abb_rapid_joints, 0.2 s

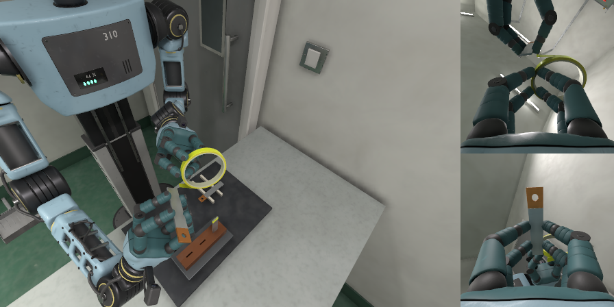R joints 25 7 -10 66 -27 80 -120, 539 -100 390, 11 62 78, 41 68 -60, 14, tips 19 -16 129, 19 14 130, -19 15 130, -19 -15 130. L joints -3 0 -38 124 140 20 151, 490 -37 405, 88 -40 27, 48 75 -45, 1, tips 19 7 130, 19 -10 130, -19 -12 132, -19 5 130. Torso joints 848. Base. Camera 713 -178 730, -43 51 -75, 72 70 6
T_ROB_R: MoveAbsJ [24.9,7.0,-10.4,65.6,-27.1,80.2,-119.9], vmax, fine, tool0;
T_ROB_R: g_MoveTo 13.6;
T_ROB_R: Set_thumb [18.5,-16.0,129.1];
T_ROB_R: Set_index [18.6,13.8,129.5];
T_ROB_R: Set_middle [-18.6,14.9,129.5];
T_ROB_R: Set_ring [-18.6,-14.8,129.6];
T_ROB_L: MoveAbsJ [-3.3,0.1,-38.3,124.3,139.9,19.7,150.9], vmax, fine, tool0;
T_ROB_L: g_MoveTo 0.5;
T_ROB_L: Set_thumb [18.6,6.6,130.2];
T_ROB_L: Set_index [18.6,-10.1,130.0];
T_ROB_L: Set_middle [-18.6,-11.7,131.5];
T_ROB_L: Set_ring [-18.6,5.0,130.1];
Set_torso [848.5];
Set_base [0.0,0.0,0.0];

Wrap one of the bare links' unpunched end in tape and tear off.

T_ROB_R: MoveAbsJ [25.5,6.8,-9.3,65.1,-27.4,82.4,-123.6], vmax, fine, tool0;
T_ROB_R: g_MoveTo 0.0;
T_ROB_R: Set_thumb [18.6,1.0,122.1];
T_ROB_R: Set_index [18.6,-14.7,112.8];
T_ROB_R: Set_middle [-18.6,-14.2,112.5];
T_ROB_R: Set_ring [-18.6,15.0,111.7];
T_ROB_L: MoveAbsJ [-3.4,-0.8,-38.9,124.2,144.0,20.3,153.5], vmax, fine, tool0;
T_ROB_L: g_MoveTo 0.0;
T_ROB_L: Set_thumb [20.3,-12.5,120.0];
T_ROB_L: Set_index [16.6,22.8,105.2];
T_ROB_L: Set_middle [-20.6,19.3,112.5];
T_ROB_L: Set_ring [-20.6,-24.2,109.9];
